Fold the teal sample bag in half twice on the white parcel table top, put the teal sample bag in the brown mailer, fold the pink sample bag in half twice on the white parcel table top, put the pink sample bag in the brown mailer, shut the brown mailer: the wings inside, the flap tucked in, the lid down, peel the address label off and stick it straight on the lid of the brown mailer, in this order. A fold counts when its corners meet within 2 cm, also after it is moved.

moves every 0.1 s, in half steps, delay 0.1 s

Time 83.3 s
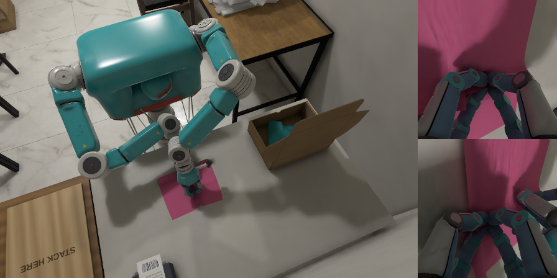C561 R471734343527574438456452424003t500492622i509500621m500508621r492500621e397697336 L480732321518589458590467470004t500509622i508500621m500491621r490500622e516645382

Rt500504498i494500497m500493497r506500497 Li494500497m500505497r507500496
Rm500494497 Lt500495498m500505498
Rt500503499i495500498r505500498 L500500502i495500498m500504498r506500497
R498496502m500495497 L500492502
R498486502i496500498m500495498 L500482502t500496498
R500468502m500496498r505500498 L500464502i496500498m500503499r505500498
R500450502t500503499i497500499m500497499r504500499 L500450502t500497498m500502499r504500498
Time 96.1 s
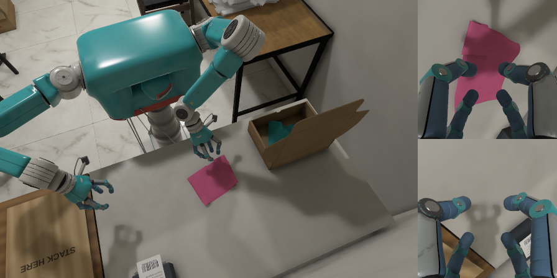C561 R407701308542591494554470422054t500467623i533500623m500534623r467500623e319657342 L496717353537581455592462507039t500526623i526500623m500474623r474500623e520619394

L496518502503534492500
L498508500500518496500
hold
L500498502
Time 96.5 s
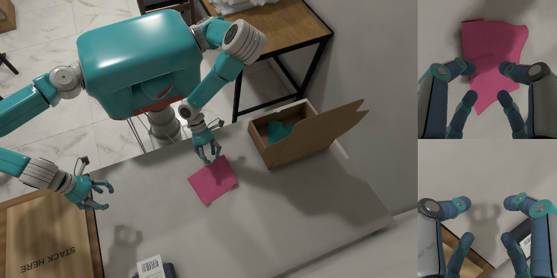C561 R407701308542591494554470422054t500467623i533500623m500534623r467500623e319657342 L496720352531580448590457487040t500527623i527500623m500474623r473500623e521620394

hold
L500500500
L500514494504496502500
L501532490506494504500
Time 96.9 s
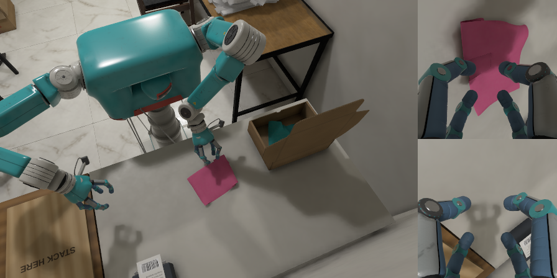C561 R407701308542591494554470422054t500467623i533500623m500534623r467500623e319657342 L496721352531580448590458488040t500527623i527500623m500474623r473500623e521621394

L503536492504494502500
L502532496
L500522500
L500514500
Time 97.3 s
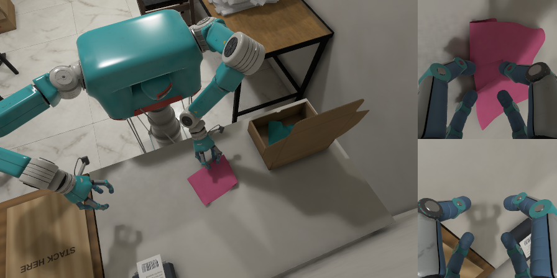C561 R407701308542591494554470422054t500467623i533500623m500534623r467500623e319657342 L496729350531582452591459490040t500527623i527500623m500474623r473500623e521628389

hold
L500500502
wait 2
L500500500t500491500i492500500m500508500r508500500
Lt500487500i488500500m500512500r512500500
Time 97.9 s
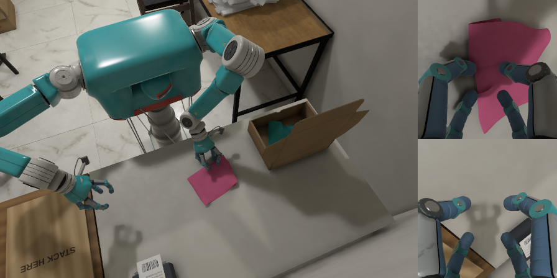C561 R407701308542591494554470422054t500467623i533500623m500534623r467500623e319657342 L496730350531582452591459490039t500527623i526500623m500474623r473500623e521629389

L502500498t500487500i488500500m500512500r512500500
L502500496t500496498i494500498m500505498r506500498
L502500496t500487493i481500490m500519490r519500490
L502500498t500497499i497500499m500503499r503500499
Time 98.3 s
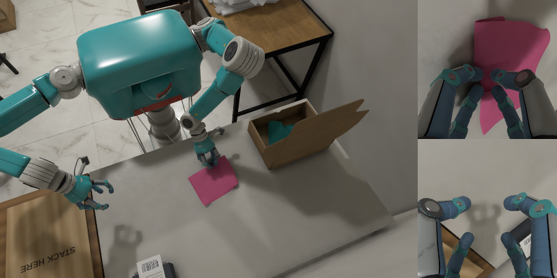C561 R407701308542591494554470422054t500467623i533500623m500534623r467500623e319657342 L497731349531582452591459490014t500514622i514500622m500486622r486500622e521630388

L502500498t500490495i487500493m500513493r513500493
L502500496t500484490i478500485m500521485r522500485
L500500496t500503503i503500504m500497504r497500504
L500500498t500499500i498500499m500503499r502500499
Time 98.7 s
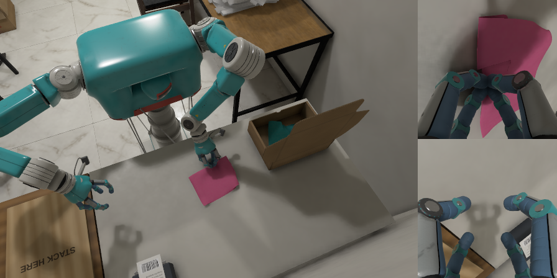C561 R407701308542591494554470422054t500467623i533500623m500534623r467500623e319657342 L497732349531582452591459490000t500506620i506500619m500494619r494500619e521630388

L502500498t500489493i485500490m500515490r515500490
L502500498t500502501i503500502m500497502r497500502
Lr495500504
Lr495500503
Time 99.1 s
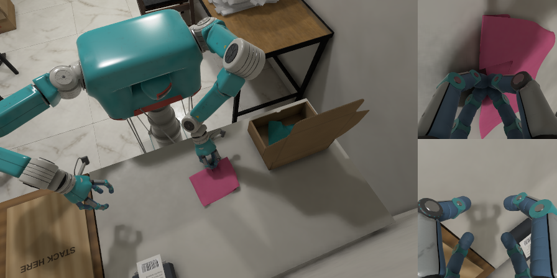C561 R407701308542591494554470422054t500467623i533500623m500534623r467500623e319657342 L498732348531582452591459490004t500509622i508500621m500491621r492500621e521631388

hold
Li502500501
Li503500501m500497501
hold
Lt500505500i508500501m500492502r496500500
L498490504t500513500i518500501m500482501r488500500
L498480504502496504500t500518500i526500500m500473500r482500500
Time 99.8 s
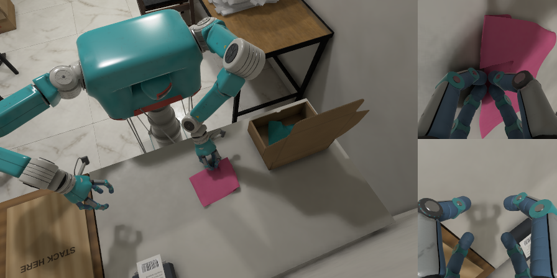C561 R407701308542591494554470422054t500467623i533500623m500534623r467500623e319657342 L498732348531582452591459490012t500513623i512500622m500488622r487500623e521630388

L498472500503480516500i525500499m500474499
L500470496506464529500i509500500m500489500
L500470494509450537500i499500500m500501500e536486525
L499472492511442543500i495500501m500506501e540492525
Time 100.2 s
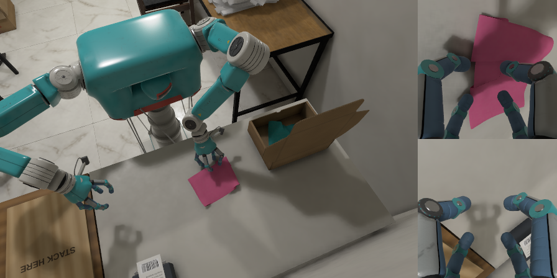C561 R407701308542591494554470422054t500467623i533500623m500534623r467500623e319657342 L497727348528586458596471502051t500529623i535500622m500464622r472500623e525627391

L497474490510442547500
L499478490510442547500
L501482492510440545500
L498488494510440545500i499500500
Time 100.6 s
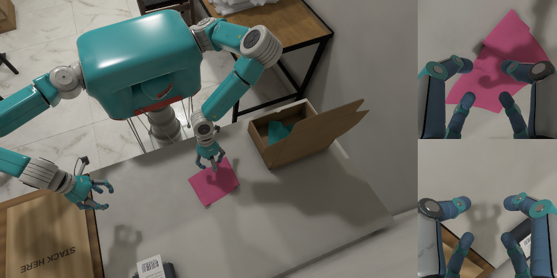C561 R407701308542591494554470422054t500467623i533500623m500534623r467500623e319657342 L497722346510596474590502543047t500530623i531500623m500470623r470500623e535628397

L498492494510442547500
L500496494510442547500e542528521
L498500496510442545500
L496500496508442545500
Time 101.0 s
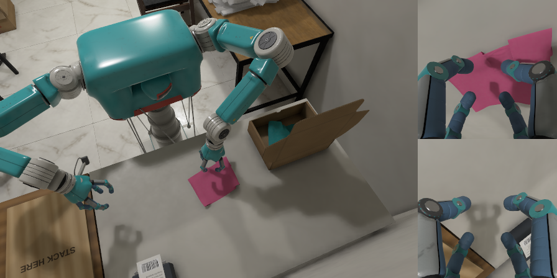C561 R407701308542591494554470422054t500467623i533500623m500534623r467500623e319657342 L496721345485597481557524579046t500530623i530500623m500470623r470500623e546634402

L498500498507454537500
L500500500506468527500
L498498500503482514500
hold
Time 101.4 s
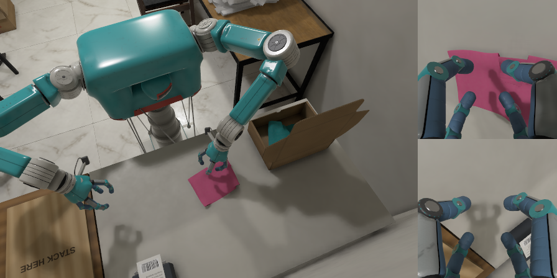C561 R407701308542591494554470422054t500467623i533500623m500534623r467500623e319657342 L496721344465591478518530594046t500530623i530500623m500470623r470500623e553640406

hold
hold
L500512504498504498500
L498526506496506498500
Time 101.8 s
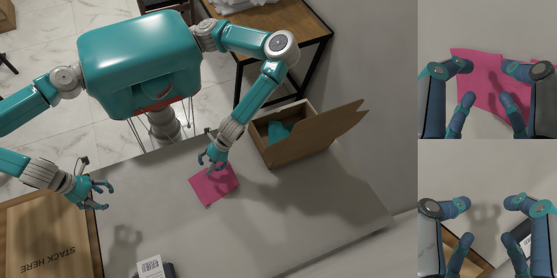C561 R407701308542591494554470422054t500467623i533500623m500534623r467500623e319657342 L495722343464591477515530594046t500530623i530500623m500470623r470500623e553640406

L495534508496506498500e493510487
L496536506496506498500e493510487
L498526504
L500516502
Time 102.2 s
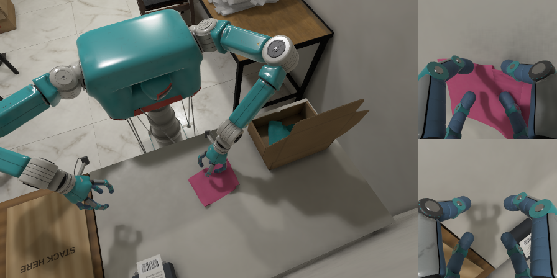C561 R407701308542591494554470422054t500467623i533500623m500534623r467500623e319657342 L495730345465591476520532593046t500530623i530500623m500470623r470500623e552643404

L500506502
L500506502t500501501
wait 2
Lt500503502r499500501
Lt500494501i491500500m500509500r507500501
L502506500t500490501i488500500m500512500r511500501
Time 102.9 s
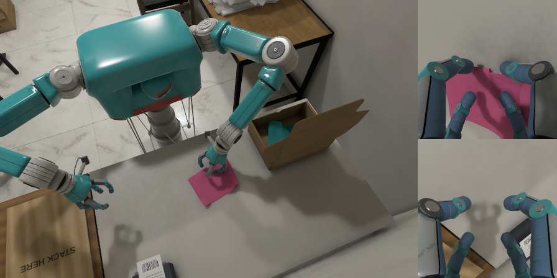C561 R407701308542591494554470422054t500467623i533500623m500534623r467500623e319657342 L495730345465591476520532593044t500528622i530500623m500470623r471500623e552643404

L504508502t500489500i487500500m500513500r512500500
L504506504t500489500i487500499m500513499r512500500
L504504504t500490495i483500492m500517492r516500493
L504504504t500480487i470500479m500531479r529500480
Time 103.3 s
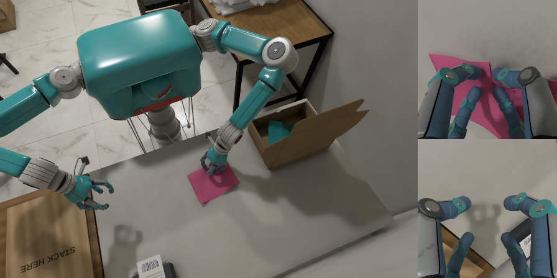C561 R407701308542591494554470422054t500467623i533500623m500534623r467500623e319657342 L496732345465591476520532592015t500514623i515500623m500485623r486500623e553644404

L504502504t500478485i470500476m500530476r530500476
L504498504t500487493i484500490m500517489r519500488
L504498504t500492496i492500496m500509495r512500493
L504500504t500492496r512500493
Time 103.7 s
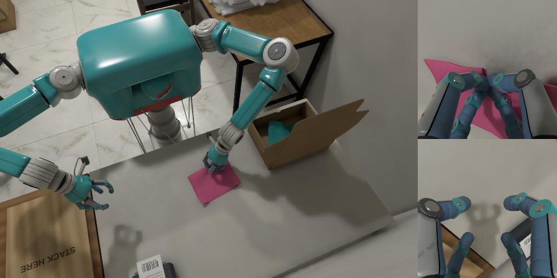C561 R407701308542591494554470422054t500467623i533500623m500534623r467500623e319657342 L496732345465591476520532593001t500509620i505500617m500494618r492500620e553644405

L504500504t500492496i492500496m500509495r511500493
L506502504i491500495m500510494r512500493
L506502504t500490495i488500493m500513492r515500491
L506502504t500488493i486500491m500515490r517500489
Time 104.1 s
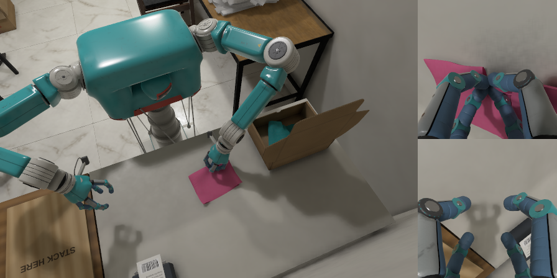C561 R407701308542590494554470422054t500467623i533500623m500534623r467500623e319657342 L497732346465590476520532592003t500509620i505500619m500494619r491500620e554645405

L504504504t500487492i485500489m500517488r519500487
Lt500486491i483500488m500518487r520500486
Lt500485491i482500487m500519486r521500485
Li483500488m500519487
Lt500486491i484500488m500518487
Lt500486492i484500489m500518488r520500486
Lt500487492i485500489
L502498502m500517488r519500487
L502486502
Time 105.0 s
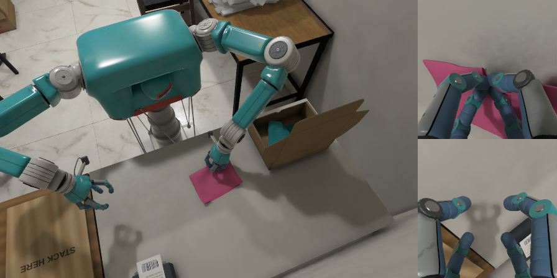C561 R407701308542591494554470422054t500467623i533500623m500534623r467500623e319657342 L498732346465591476520532592002t500509621i504500618m500494619r492500620e554645406

L502466498
L502446494t500492496i492500495m500510494r512500493
L507430489t500496498i498500499m500504498r506500497e503468518
L509418483
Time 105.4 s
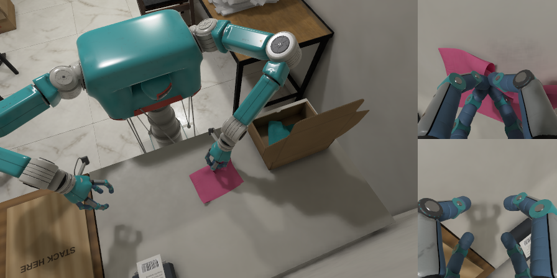C561 R407701308542591494554470422054t500467623i533500623m500534623r467500623e319657342 L499724345465591476520532593003t500510621i505500619m500494620r491500621e555642408

L512414481t500496498
L513412483m500505498r506500497
L515412489i497500499
L514412497500500498500e498464522
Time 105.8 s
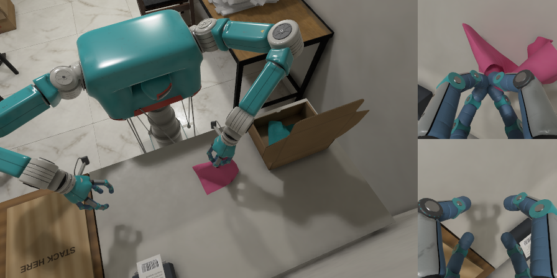C561 R407701308542591494554470422054t500467623i533500623m500534623r467500623e319657342 L502703341465590476520532592004t500510621i506500620m500493620r491500621e556634413

L516412503m500505498e498462526
L515412509t500496499m500504498r505500498e502468530
L515422513i497500499
L511440511
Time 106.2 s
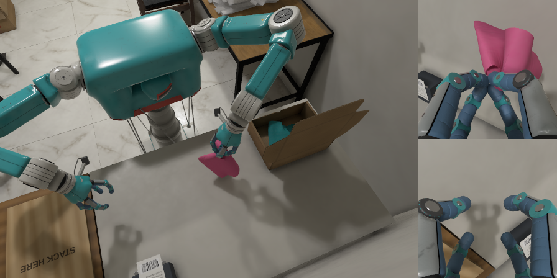C561 R407701308542591494554470422054t500467623i533500623m500534623r467500623e319657342 L505687343465591476520532592004t500510622i506500620m500493621r491500621e556628418

L508462507i498500499m500504498
Lt500497499m500503499r504500498
Lt500498499i499500500m500502500r503500499
Li500500501r502500499
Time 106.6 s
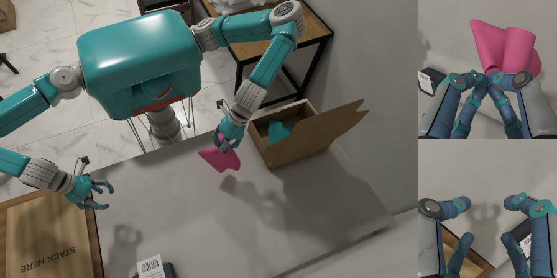C561 R407701308542591494554470422054t500467623i533500623m500534623r467500623e319657342 L506680344465591476520532592004t500510622i506500620m500492621r491500622e556626421

Lm500502499
Li499500500
hold
hold
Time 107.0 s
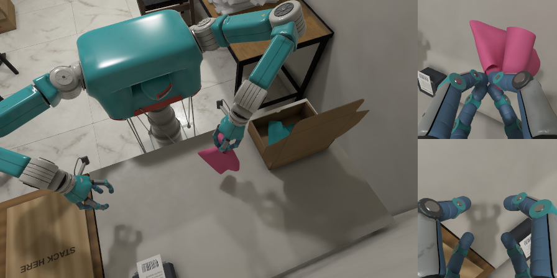C561 R407701308542591494554470422054t500467623i533500623m500534623r467500623e319657342 L506680344465591476520532592005t500510622i507500622m500492622r491500622e556626421

hold
Lm500502499
Li500500499
Lt500498500
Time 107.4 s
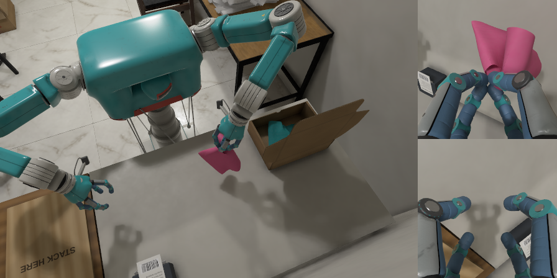C561 R407701308542591494554470422054t500467623i533500623m500534623r467500623e319657342 L506680344465591476520532592005t500510622i507500621m500492622r491500622e556626421

Lm500501500
Li499500500
Li500500501r501500500
Lt500499499m500501500
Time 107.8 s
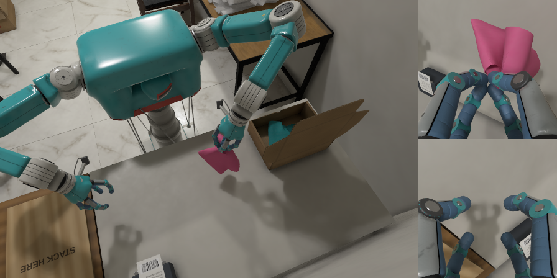C561 R407701308542591494554470422054t500467623i533500623m500534623r467500623e319657342 L506680344465591476521532592005t500510623i508500621m500491622r491500622e556626421

hold
Lt500499500
Li501500500m500500499r500500501
Lm500500499
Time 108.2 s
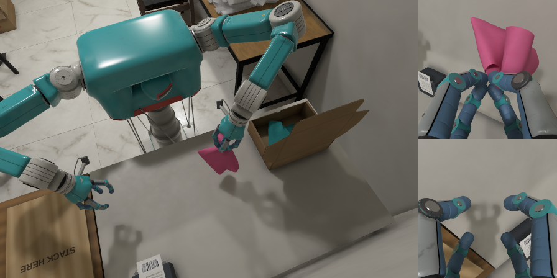C561 R407701308542591494554470422054t500467623i533500623m500534623r467500623e319657342 L506680344465591476521532592006t500510623i508500622m500491622r490500622e556626421

Lm500501500
Lm500500501
hold
hold
